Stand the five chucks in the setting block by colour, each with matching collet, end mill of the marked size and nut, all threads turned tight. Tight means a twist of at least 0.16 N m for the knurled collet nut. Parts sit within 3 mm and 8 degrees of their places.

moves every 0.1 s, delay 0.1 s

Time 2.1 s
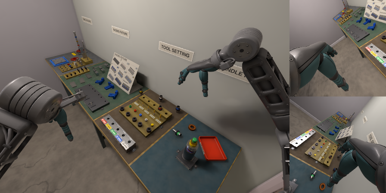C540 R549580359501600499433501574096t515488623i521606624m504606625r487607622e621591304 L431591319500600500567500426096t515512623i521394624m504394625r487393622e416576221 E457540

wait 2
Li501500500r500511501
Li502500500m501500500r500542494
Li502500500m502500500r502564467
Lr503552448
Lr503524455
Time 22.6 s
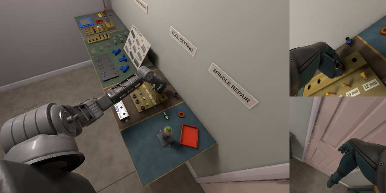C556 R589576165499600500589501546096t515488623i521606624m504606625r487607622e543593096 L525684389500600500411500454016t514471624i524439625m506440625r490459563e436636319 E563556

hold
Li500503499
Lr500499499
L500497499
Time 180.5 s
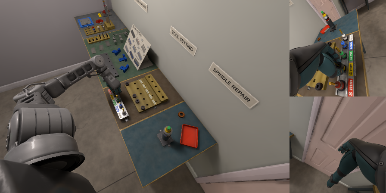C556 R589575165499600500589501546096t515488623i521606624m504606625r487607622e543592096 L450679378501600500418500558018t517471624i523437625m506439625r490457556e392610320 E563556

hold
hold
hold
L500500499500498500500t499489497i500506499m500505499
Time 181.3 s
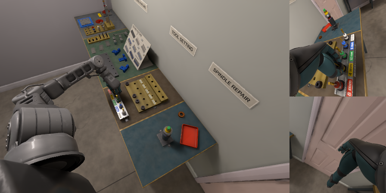C556 R589575165499600500589501546096t515488623i521606624m504606625r487607622e543592096 L450679378500600500411500545022t516473624i523435625m506437626r490457556e390612316 E563556

L500501500500453500500i500497500e481511458
L500500500500445500500t500501500m500496500r500500501
L501500500500443499500t499500500r500501505
L501499500501443499500m500498499r500503506e499524448
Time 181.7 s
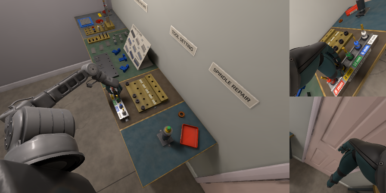C556 R589575165499600500589501546096t515488623i521606624m504606625r487607622e543592096 L450679378500600500403500476029t516476624i523432625m506432626r490458557e383616299 E563556

L500500500501445499500i500499500r500503507e511531450
L501500500500445499500r500501505
L500500500500445500500t499496500i500503500m501503500r500500504e533539461
L501500500500444500500t499494500i500505500m501504500
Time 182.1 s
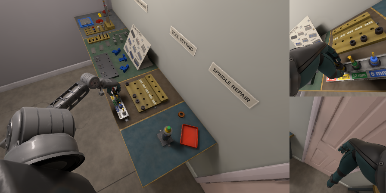C556 R588575165499600500589501546096t515488623i521606624m504606625r487607622e543592096 L450679378500600500446500416028t515475625i523432625m506432625r490460565e391630280 E563556

L502501500500445500500m500504500
L501500500500460500500t500495500i500505500m500505500
L501500500500481500500t501500500i500499500m500505500
Lt502496499i500501500m500501500
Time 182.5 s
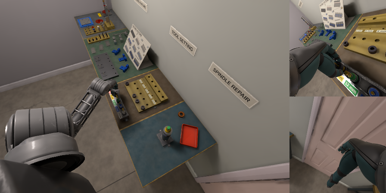C556 R589575165499600500589501546096t515488623i521606624m504606625r487607622e543592096 L450679378501600501498501400021t514472625i524436626m506437626r490460566e408642273 E563556

Lt502489497i499504499m500502499r500500499
Lt502484496i499507498m499503498r500500497
Lt502486496m500504498
Lt502486496i499507498m500506498r500500497
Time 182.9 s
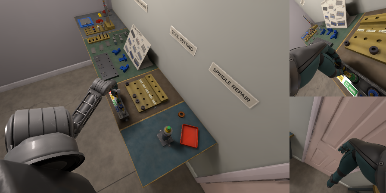C556 R589575165499600500589501546096t515488623i521606624m504606625r487607622e543592096 L450679378501600501498501400019t514471624i524436625m506437625r490460563e408642273 E563556

Lr500500497
L501500501500510500500
L501500501500531501500t503486496i499508498r500500497
L500500501500549501500t503484496r500499497
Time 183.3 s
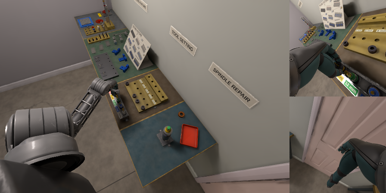C556 R589575165499600500589501546096t515488623i521606624m504606625r487607622e543592096 L450679378500600500481500402019t513471624i524437625m506437625r490460560e402638275 E563556

L500500500500555500500t504482495i499508498m499507497
L500500500499555499500t503481494r500499498e458454539
L500500500499554499500i499509497r500499498
L501500500500555499500e490474543
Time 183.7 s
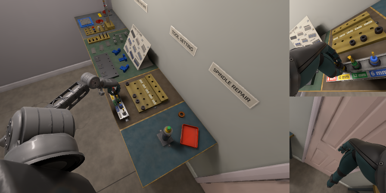C556 R589575165499600500589501546096t515488623i521606624m504606625r487607622e543592096 L450679378500600500418500442018t514470624i524436626m506438625r490459557e384621290 E563556

L501500500500556500500t502482495r500499499
L502500500500557500500
L501499499500558500500
L501499499500554499500t501489497i499507498m500504498
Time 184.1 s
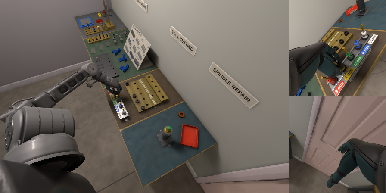C556 R589575165499600500589501546096t515488623i521606624m504606625r487607622e543592096 L450679378500600501401499516018t514470624i524436625m505438625r490458556e387614308 E563556

L500500499500543500500t500497500i500502500m500501500
L500500500500526500500t500501500i500498500m500498500
L500500499500503500500t500503500i500496500m500496500
L499500499499481500500t500504500i500495500m500495500
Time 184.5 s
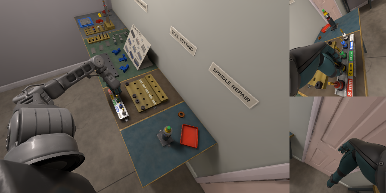C556 R589575165499600500589501546096t515488623i521606624m504606625r487607622e543592096 L450679379500600501416500554021t514472625i525435626m505437625r490458556e391611318 E563556

L499501498499461500500t501503499i500497500
L500501500500449500500r500501501e480511455
L500501500500443500500i499500500r500501505
L500499500500443500500m501499500r500502506e489515450
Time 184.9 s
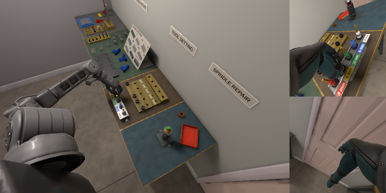C556 R589575165499600500589501546096t515488623i521606624m504606625r487607622e543592096 L450679378500600500400500492029t514475624i524431626m505432625r490459558e385615302 E563556

L501499500501444500500r500502506e502526448
L501500500501444500500r500501505
L501500501501445499500r500500504e523535456
L501499501501445499500t501497501i500506500m500505501
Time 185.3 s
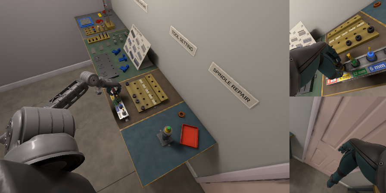C556 R588575165499600500589501546096t515488623i521606624m504606625r487607622e543592096 L450679378500600500434500425029t514475624i524431626m506431625r490460565e388627283 E563556

L502500500500444500500m500505501
L501500500500446500500t501496501i500506500m500505500
L500500500500464500500t500495500i500506500m500506500
Lt500499499i500501499m500507499
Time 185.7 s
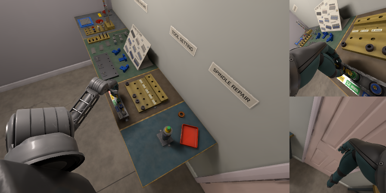C556 R589575165499600500589501546096t515488623i521606624m504606625r487607622e543592096 L450679378501600501496501400022t515473625i524437626m506436626r490460566e408642273 E563556

Lt501494499i499503499m500503499
L500501500500500501500t501487497i499506498m499505497r500500498
Lt502480495i499509498m499507496r500500497
Lt502480494i499509497m499508496
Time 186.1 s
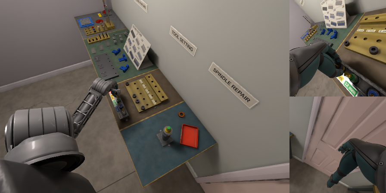C556 R589575165499600500589501546096t515488623i521606624m504606625r487607622e543592096 L450679378500600501498501400019t515472625i524438626m506438626r490460564e408642273 E563556

Lt502480494i498510497m500509496r500500497
Lr500500497
L500500500500512500500
L500500500499533500500r500500497
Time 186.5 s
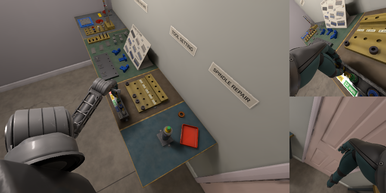C556 R589575165499600500589501546096t515488623i521606624m504606625r487607622e543592096 L451679378500600501493501400018t515471625i524438626m506438625r490460561e407641273 E563556

L499500500499550500500
L500500500500555500500t501481494r500499497e447454533
L500500500500555500500
L500500500500555499500e475463542
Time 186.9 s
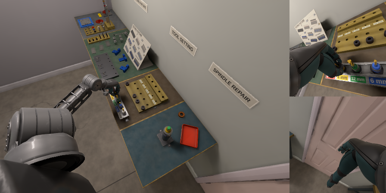C556 R589575165499600500589501546096t515488623i521606624m504606625r487607622e543592096 L450679378499600500430499429018t515471625i524438626m506438625r490459557e387624285 E563556

L500500501500555499500r500499499
L500500500500556499500
L500500500500557500500
L500500500500558500500r500499499
